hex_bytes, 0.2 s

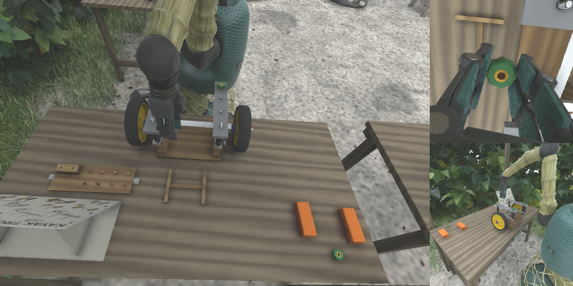R -97 484 385, 1 100 0, 21 0 98, 30. Base. Camera 768, 6 82 57, 100 -8 0

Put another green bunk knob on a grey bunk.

9C19167547F37F846BD5E800800800
